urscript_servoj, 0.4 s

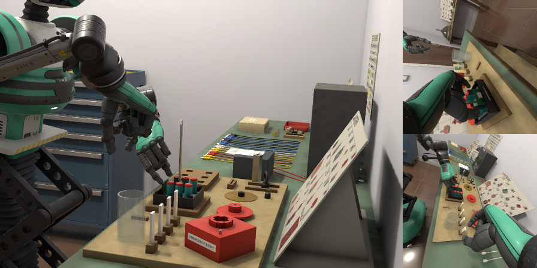R joints 42 72 -15 93 110 -93 -43, 448 -366 235, -15 8 -98, 48 88 0, 13, tips 15 27 124, 15 67 126, 7 43 74, -10 40 66, -22 39 59. L joints 40 31 -57 125 32 -64 -31, 429 -45 93, 57 0 -82, 1 100 0, 35, tips 15 -13 124, 15 -82 126, 6 -43 74, -10 -42 63, -21 -39 58. Torso joints 223. Base. Camera 800 -1215 438, -23 95 -19, 97 24 4
servoj([0.7417, 1.2587, -0.2566, 1.6305, 1.9157, -1.6182, -0.7442]) # right
rq_move(221) # right
set_thumb([0.015, 0.027, 0.124]) # right
set_index([0.015, 0.067, 0.126]) # right
set_middle([0.007, 0.043, 0.074]) # right
set_ring([-0.010, 0.040, 0.066]) # right
set_little([-0.022, 0.039, 0.059]) # right
servoj([0.7046, 0.5352, -0.9902, 2.1744, 0.5578, -1.1114, -0.5453]) # left
rq_move(163) # left
set_thumb([0.015, -0.013, 0.124]) # left
set_index([0.015, -0.082, 0.126]) # left
set_middle([0.006, -0.043, 0.074]) # left
set_ring([-0.010, -0.042, 0.063]) # left
set_little([-0.021, -0.039, 0.058]) # left
set_torso([0.223])
set_base([0.000, 0.000, 0.0000])

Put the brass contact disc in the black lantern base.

set_thumb([0.015, 0.028, 0.124]) # right
set_index([0.015, 0.066, 0.126]) # right
set_little([-0.021, 0.039, 0.059]) # right
rq_move(65) # left
set_thumb([0.016, 0.012, 0.123]) # left
set_index([0.015, -0.106, 0.124]) # left
set_middle([0.006, -0.043, 0.075]) # left
set_ring([-0.010, -0.041, 0.066]) # left
set_little([-0.021, -0.039, 0.060]) # left
set_base([0.000, 0.000, -0.0002])
